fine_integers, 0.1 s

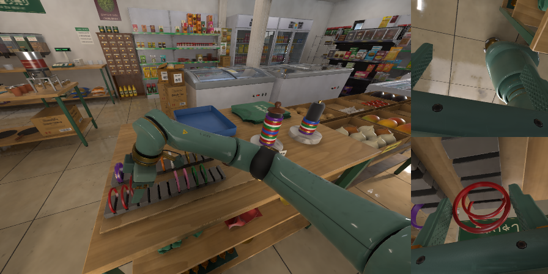R 527 76 76, 10 43 -90, -99 -2 -13, 70. L 433 378 230, -1 0 -100, 0 -100 0, 110. Base. Head -20 34. Camera 219 -30 421, 78 -28 -56, -34 -94 0
52676,7628,7613,-19754,18838,3143,7043,43315,37841,22963,31394,8,-127,11000,0,0,0,-3434,5909

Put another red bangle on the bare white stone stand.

52121,6280,11841,-20037,18791,2854,6057,43289,37826,22983,31393,8,-123,11000,-15,-2,1,-3426,5909
